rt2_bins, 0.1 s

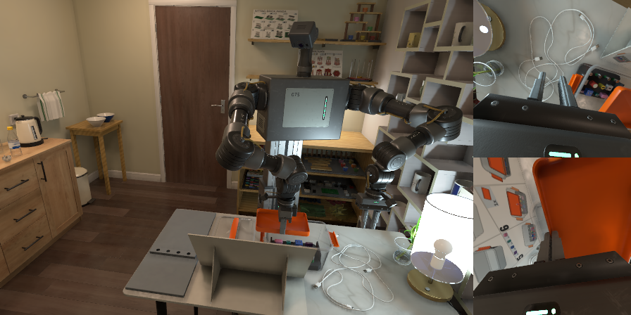R 361 -149 176, 0 -1 -100, -96 29 0, 2. L 449 158 233, 8 -5 -100, -23 -97 3, 26. Base. Camera 1248 -516 838, -92 18 -36, 18 98 3

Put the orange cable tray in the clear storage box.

0 133 140 128 128 128 128 255 128 128 128 128 128 128 194 128 128 128
